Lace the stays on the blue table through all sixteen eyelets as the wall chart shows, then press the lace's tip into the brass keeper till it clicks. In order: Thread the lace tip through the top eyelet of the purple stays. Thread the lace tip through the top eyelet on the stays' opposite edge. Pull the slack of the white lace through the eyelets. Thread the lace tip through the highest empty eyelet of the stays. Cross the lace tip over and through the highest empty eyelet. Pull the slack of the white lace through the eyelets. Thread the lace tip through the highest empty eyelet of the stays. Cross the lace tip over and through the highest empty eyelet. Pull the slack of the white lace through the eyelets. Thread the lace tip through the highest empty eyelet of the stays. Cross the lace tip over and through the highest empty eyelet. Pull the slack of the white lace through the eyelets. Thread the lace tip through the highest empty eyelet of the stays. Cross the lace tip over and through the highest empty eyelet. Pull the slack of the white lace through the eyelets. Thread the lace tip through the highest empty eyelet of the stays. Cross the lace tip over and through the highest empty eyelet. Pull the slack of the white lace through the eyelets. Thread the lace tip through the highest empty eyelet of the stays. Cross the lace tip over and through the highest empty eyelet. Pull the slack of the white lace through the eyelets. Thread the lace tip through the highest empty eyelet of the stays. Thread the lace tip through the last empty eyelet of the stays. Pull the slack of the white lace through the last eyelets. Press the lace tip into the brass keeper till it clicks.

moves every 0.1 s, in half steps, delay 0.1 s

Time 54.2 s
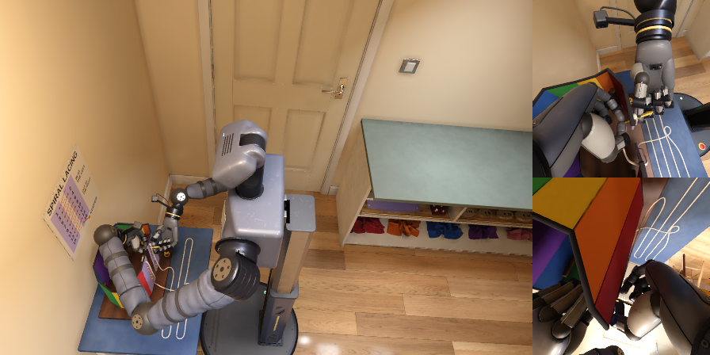C552 R422833417462482409508597477004t518533606i518561608m507543574r490540566l479539559e511817501 L415835419543587477511469406000t518463606i520449608m507456567r490458560l478460554e437794341

Ri500495500
Ri500495500
Rt500497500i501495500
Rt500499499i500499499r500500499
Rt500501498i500499498m500500497r500500497l500500498
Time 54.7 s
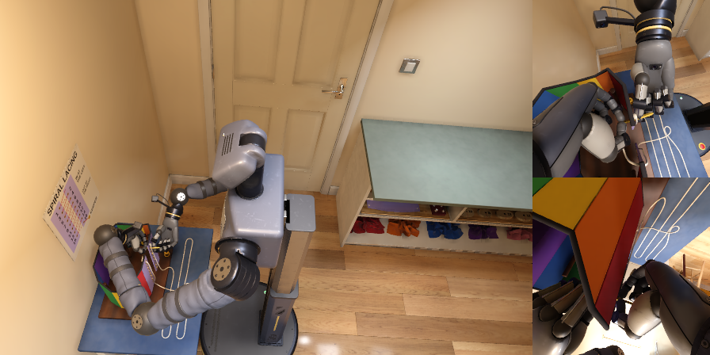C552 R421833417462482409508597477000t518536606i519553608m507543574r490540566l479539559e511817501 L415835419543587477511469406000t517463606i520449608m507456567r490458560l478460554e437794341

Rt500501499i500501499
Rt500502500i500499500m500500497r500500497l500500497
Rm500500497
Rr500501498l501501498
Rt500502500i500498500
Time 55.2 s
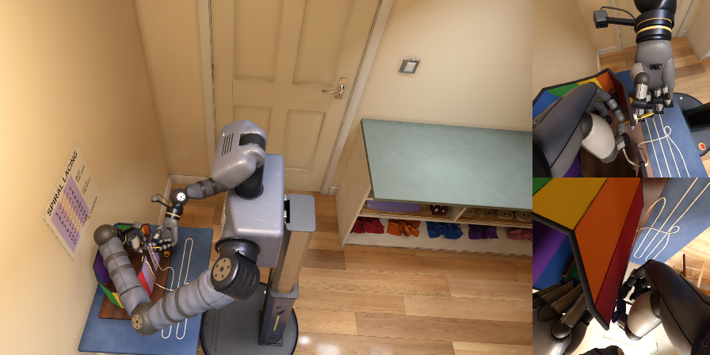C552 R421833417462482409508597477000t518537606i519553607m507543570r490540562l478539556e511817501 L415835419543587477511469406000t517463606i520449608m507456567r490458560l478460554e437794341

Ri500498499r500501499
hold
Lt501499500i500502499
Lt500499500i500501500
Rt500502499 Lt500501500i500499500
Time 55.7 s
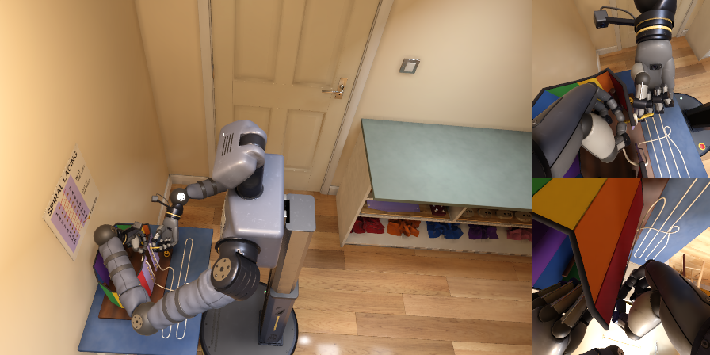C552 R421833417462482409508597477000t518537606i519552608m507543569r490541561l479540555e511817501 L415835419543587477511469406000t517463607i520449608m507456567r490458560l478460554e437794341

Lt500503500i500497500
R500500500 Lt500505500i500495500
Lt500507501i499490500m500500501r500500501l500500501
Lt500503500m500501504r500501503l500501502
Lt500500499m499501505r500502503l501502503
